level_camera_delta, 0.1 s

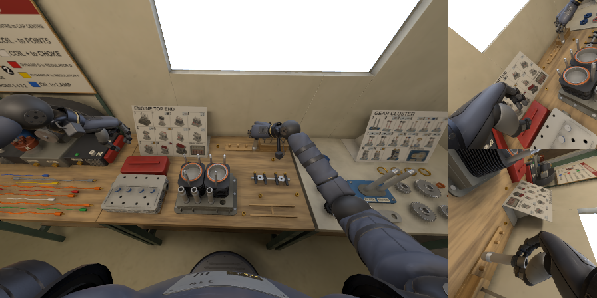R 170 541 552, 13 77 63, -98 0 20, 18, tips 15 28 124, 24 62 126, 6 60 125, -10 42 56, -22 41 51. L -359 386 353, 0 100 0, -44 0 -90, 24, tips 15 -27 124, 24 -67 125, 6 -67 125, -10 -40 66, -22 -39 59. Base. Head 2 49. Camera 739, 0 76 65, 100 0 0

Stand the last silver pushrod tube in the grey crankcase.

R488488449499487500486t501513497i499494498m500495498r500499501l501500500 L500500500t500500500i500500500m500501500r500500500l500500500 B500500500
